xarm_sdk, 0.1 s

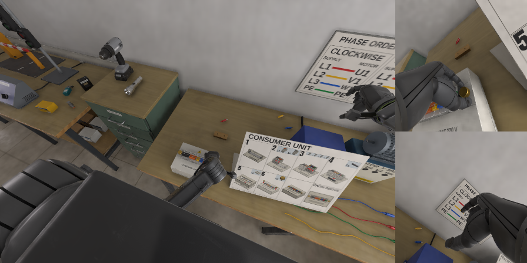R 584 -275 1192, 46 0 -89, 89 0 46, 42, tips 13 2 104, 13 77 105, 5 37 63, -8 34 56, -18 33 50. L 396 55 856, 0 0 -100, -96 -27 0, 15, tips 12 -21 105, 13 -59 106, 6 -37 62, -8 -34 55, -18 -33 50. Base. Head 22 55. Camera 120 25 1507, 53 22 -82, 37 -93 0
right.set_servo_cartesian([583.6, -274.7, 1192.1, 152.3, -0.2, 90.1])
right.set_gripper_position(443)
right.move_thumb(12.9, 2.1, 104.3)
right.move_index(12.8, 76.7, 104.9)
right.move_middle(5.2, 36.8, 62.7)
right.move_ring(-7.9, 33.5, 55.8)
right.move_little(-18.1, 33.0, 50.5)
left.set_servo_cartesian([395.7, 55.4, 855.8, -179.8, -0.1, -74.4])
left.set_gripper_position(155)
left.move_thumb(12.5, -20.5, 104.9)
left.move_index(12.6, -58.8, 105.6)
left.move_middle(5.7, -36.8, 62.0)
left.move_ring(-8.4, -34.1, 55.3)
left.move_little(-17.9, -33.1, 49.9)
base.move(0.0, 0.0, 0.0)
head.move(21.9, 55.0)

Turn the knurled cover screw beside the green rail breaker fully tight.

right.set_servo_cartesian([583.5, -274.7, 1192.2, 152.3, -0.2, 90.1])
right.set_gripper_position(439)
right.move_thumb(12.9, 2.7, 104.8)
right.move_middle(5.2, 36.8, 62.8)
right.move_ring(-7.9, 33.5, 55.9)
right.move_little(-18.0, 33.0, 50.6)
left.set_servo_cartesian([395.5, 55.8, 856.0, -179.8, -0.1, -74.4])
left.set_gripper_position(74)
left.move_thumb(12.5, -26.6, 104.9)
left.move_index(12.6, -52.8, 105.6)
left.move_middle(5.7, -36.9, 62.1)
left.move_little(-17.7, -33.1, 50.0)
base.move(0.0, 0.1, 0.0)
